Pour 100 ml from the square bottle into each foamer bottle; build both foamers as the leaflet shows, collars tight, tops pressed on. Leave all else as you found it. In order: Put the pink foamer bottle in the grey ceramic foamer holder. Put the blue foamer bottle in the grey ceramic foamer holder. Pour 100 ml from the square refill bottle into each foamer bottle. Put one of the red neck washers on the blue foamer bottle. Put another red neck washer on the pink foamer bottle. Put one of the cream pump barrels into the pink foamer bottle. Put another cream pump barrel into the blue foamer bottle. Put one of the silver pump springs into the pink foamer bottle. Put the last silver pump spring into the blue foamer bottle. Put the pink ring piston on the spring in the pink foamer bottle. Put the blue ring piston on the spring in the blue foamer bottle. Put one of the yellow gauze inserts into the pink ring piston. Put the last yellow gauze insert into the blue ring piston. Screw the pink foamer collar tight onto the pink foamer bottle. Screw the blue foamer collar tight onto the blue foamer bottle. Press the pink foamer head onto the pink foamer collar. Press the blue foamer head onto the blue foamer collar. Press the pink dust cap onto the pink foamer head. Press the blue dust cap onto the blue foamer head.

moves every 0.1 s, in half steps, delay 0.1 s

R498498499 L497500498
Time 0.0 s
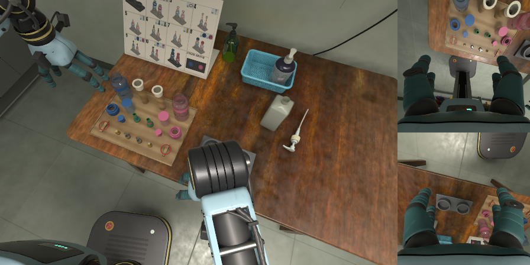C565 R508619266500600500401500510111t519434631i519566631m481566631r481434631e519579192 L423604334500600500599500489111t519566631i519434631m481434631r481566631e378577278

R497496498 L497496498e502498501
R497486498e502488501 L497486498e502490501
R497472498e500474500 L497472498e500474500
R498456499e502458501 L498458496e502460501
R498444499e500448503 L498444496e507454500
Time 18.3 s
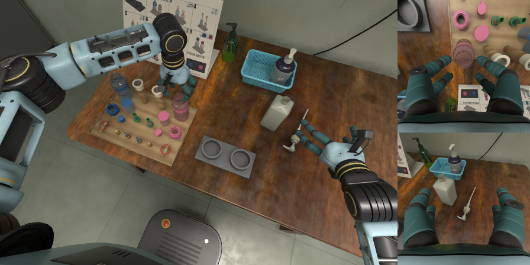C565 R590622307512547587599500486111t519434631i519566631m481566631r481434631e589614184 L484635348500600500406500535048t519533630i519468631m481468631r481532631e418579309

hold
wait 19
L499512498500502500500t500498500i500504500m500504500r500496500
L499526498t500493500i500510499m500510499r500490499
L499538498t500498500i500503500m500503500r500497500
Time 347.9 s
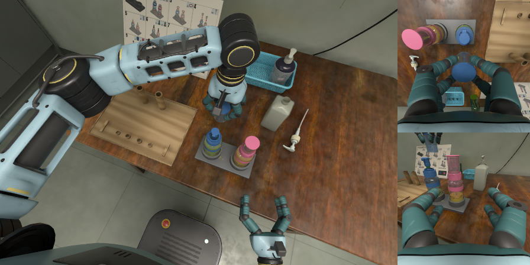C565 R547645263502506600600500498082t519451631i519549631m481549631r481451631e573601149 L518616320500600500407500536019t519518630i519482630m481483630r481518630e444576307

hold
hold
hold
L490498482
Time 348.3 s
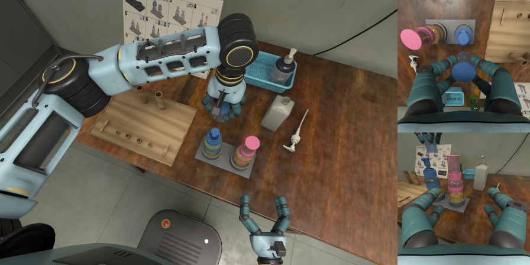C565 R547645263502506600600500498082t519451631i519549631m481549631r481451631e573601149 L518617320500600500407500536019t519518630i519482630m481483630r481518630e444576307

L483500465
L476500449499500498500
L475504445t499487496i501523489m501522490r501477490
L480514456t499485495i501526487m501525488r501474488
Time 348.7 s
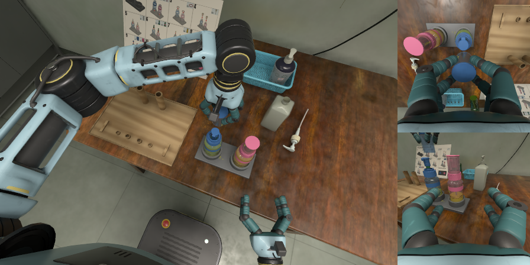C565 R547645263502506600600500498082t519451631i519549631m481549631r481451631e573601149 L516617315501600500407500536019t519518630i519482630m481483630r481518630e440578308

L486526469500500500500t499483494i501529485m501527486r501472486
L493536483502500499500t499482493i501530484m501528485r501470485e488512502
L495540491506500498500t499488496i501523490m501521491r501478491
L494540494509500495500t499489496i501521490m501519491r501480491
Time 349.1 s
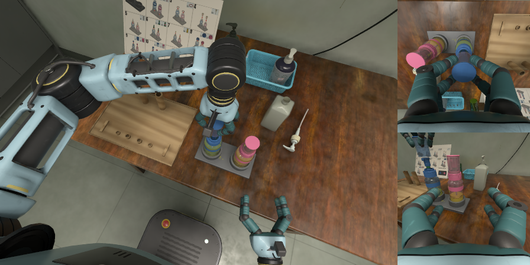C565 R547645263502506600600500498082t519451631i519549631m481549631r481451631e573602149 L514621310501600501407501536019t519518630i519482630m481484630r481517630e438580308

L494536494513500494500i501522490m501519491r501479491
L494524495511500495500m501519492r501479491
hold
hold
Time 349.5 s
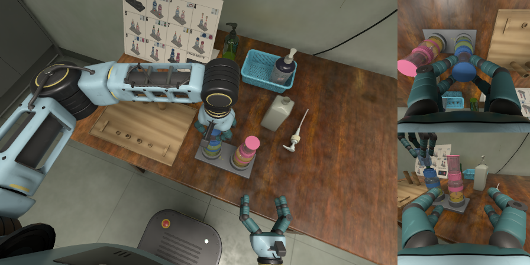C565 R547645263502506600600500498082t519451631i519549631m481549631r481451631e573601149 L513627309504600508407501536019t519518630i519482630m481484630r481518631e435582308

hold
hold
L498502499502500499500
L497506497504500499500
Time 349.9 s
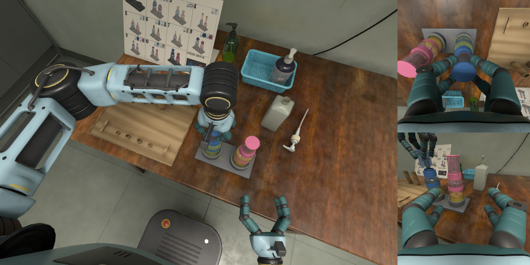C565 R547645263502506600600500498082t519451631i519549631m481549631r481451631e573602149 L513627309504600508407501536019t519518630i519482630m481484630r481518631e435582308

L497510497506500498500
L497510497505500496500
L498508499
L499506502i501522490m501520491r501478490
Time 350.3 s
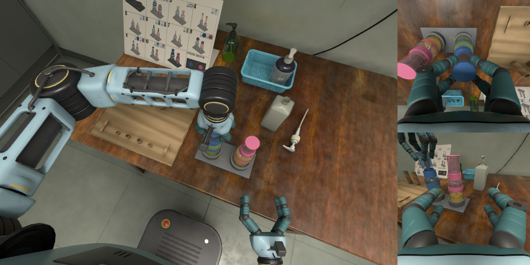C565 R547645263502506600600500498082t519451631i519549631m481549631r481451631e573602149 L513629309505599511407501536019t519518630i519482630m481484630r481518631e434583308

L501502504496500501500
L502502506493500504500
L502500506485500507500i501522490m501519491r501478490
L500502508481500508500
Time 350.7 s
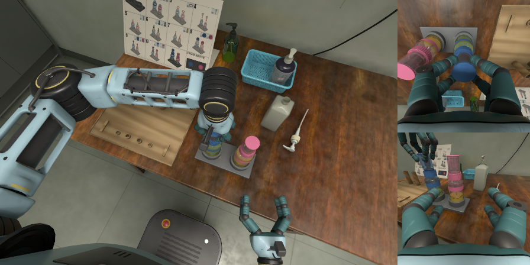C565 R547645263502506600600500498082t519451631i519549631m481549631r481451631e573602149 L514630310504600508407501536019t519518630i519482630m481484630r481518630e436584308

L499504504485500505500i501522490m501519491r501478490
L499508502i501522491m501519492r501478491
L498510499i501522491m501519492r501478491
L498510499i501522490m501519491r501478490
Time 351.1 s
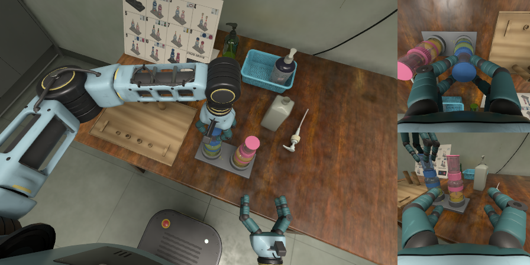C565 R547645263502506600600500498082t519451631i519549631m481549631r481451631e573602149 L514631311501600500407501536019t519518630i519482630m481484630r481518631e437584308

L498510499i501522490m501519492r501478490
L498512499t499486495i501525488m501522490r501475488
L498500501t499484494i501528486m501525488r501473486
Lt499482492i501530483m501528485r501470484
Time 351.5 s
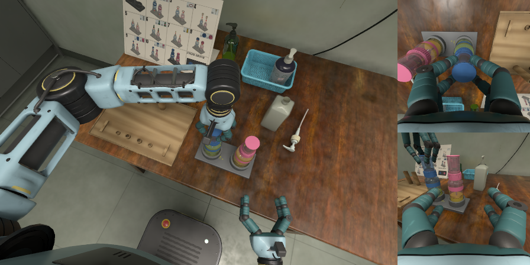C565 R547645263502506600600500498082t519451631i519549631m481549631r481451631e573602149 L514631310502600501407501536019t520518630i519482630m481484630r481517630e437585308

Li501530484m501528486r501471485
Lt498483493i501530484m501528486r501471485
Li501530484m501527486r501471485
Li501530484m501527486r501471485
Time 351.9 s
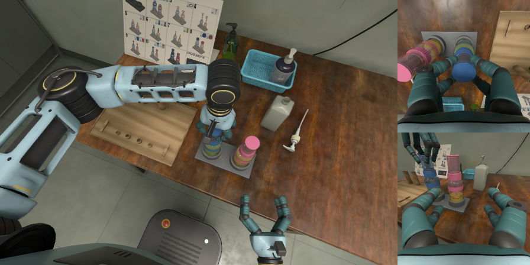C565 R547645263502506600600500498082t519451631i519549631m481549631r481451631e573602149 L514631311501600500407501536018t520517630i519483630m481484630r481517630e437585308

Lt499484494i501529486m501526487r501472486
L496498499500500500500t499492498i501515495m501513495r501486495
Lt500501500i500499500m500499500r500501500
Lt500502500i500498500m500498500r500502500
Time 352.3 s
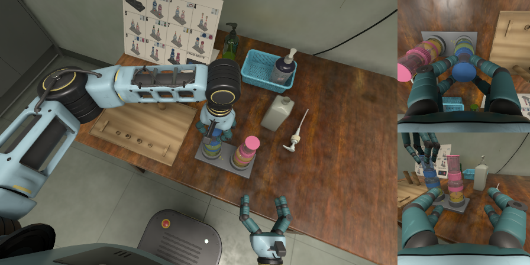C565 R547645263502506600600500498082t519451631i519549631m481549631r481451631e573602149 L514631311501600500407501536020t520518630i519482631m481483630r481518631e437585308

L498500499t500504500i500496500m500496500r500504500
Lt499507500i500493500m500492500r500507500
Lt499508500i500492500m500491500r500508500
Li500493500m500492500r500505500
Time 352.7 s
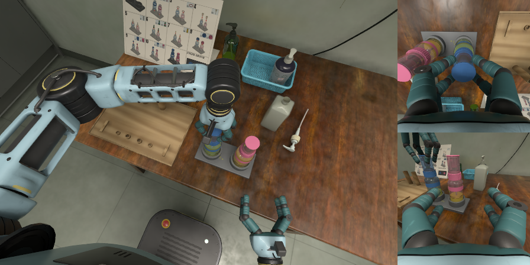C565 R547645263502506600600500498082t519451631i519549631m481549631r481451631e573602149 L514631311501600500407501536031t519524630i519476631m481477631r481524631e437585308

Lt499502500i500497500m500497500
L498486499i500500501
L498466499t500501500i500499500m500499500r500501500
L492440502
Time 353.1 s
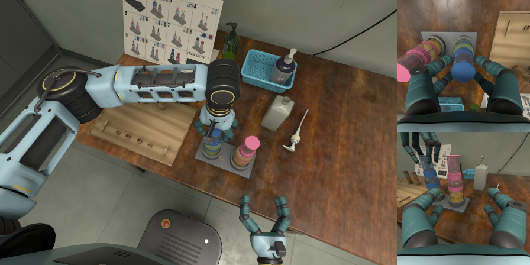C565 R547645263502506600600500498082t519451631i519549631m481549631r481451631e573602149 L514630311501600500407501536039t518527630i519472631m481472631r481527631e437584308

L481420506t500502501r500502501
L455418516t500507500i500493500m500493500r500508500e465462509
L427430527t500503500i500497500m500497500r500503500e439450512
L410448534t500510500i500489500m500489500r500511500e419458510
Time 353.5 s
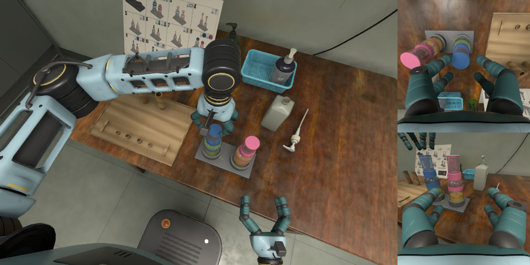C565 R547645263502506600600500498082t519451631i519549631m481549631r481451631e573601149 L510618312502600501407501536047t519532631i519469631m481469631r481531631e432578309

L406462535t500504500i500496500m500496500r500504500
L419472529t500509500i500490500m500490500r500510500
L438480523
L458488515
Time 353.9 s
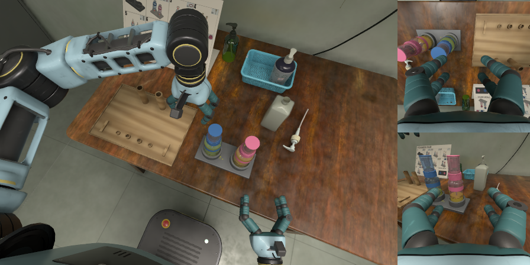C565 R547645263502506600600500498082t519451631i519549631m481549631r481451631e573601149 L495611318502600501407502536063t519540631i519461631m481461631r481539631e419574309

Li500498500
hold
hold
hold
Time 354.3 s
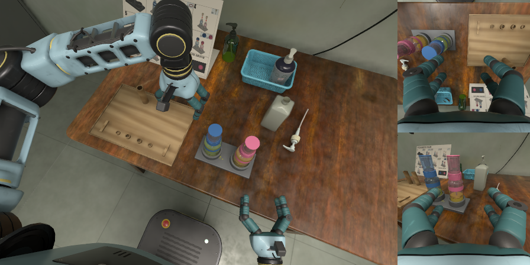C565 R547645263502506600600500498082t519451631i519549631m481549631r481451631e573602149 L492610319501600500407501536069t519543631i519457631m481457631r481543631e417574309

hold
hold
hold
hold
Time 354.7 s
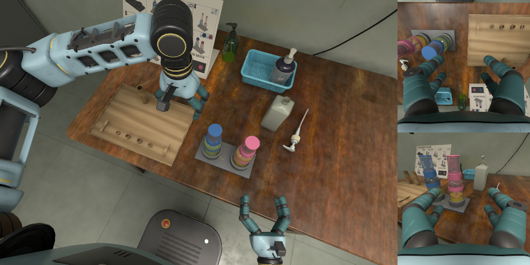C565 R547645263502506600600500498082t519451631i519549631m481549631r481451631e573602149 L492610319501600500407501536069t519543631i519457631m481457631r481543631e417574309

hold
hold
hold
hold
